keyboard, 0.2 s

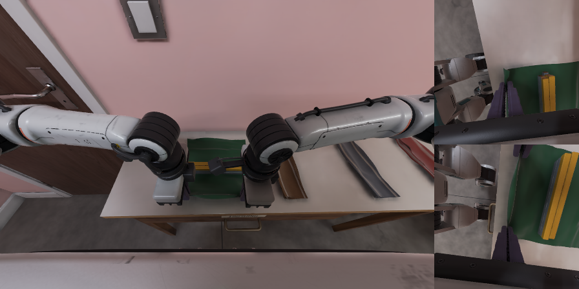R 81 428 142, 0 100 0, 1 0 100, 2. L -94 429 148, 0 100 0, 0 0 100, 7. Base. Head 0 52. Camera 1277, 0 79 61, 100 0 0

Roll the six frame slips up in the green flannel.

R> r14 w7 z2 L> r13 w7 x1
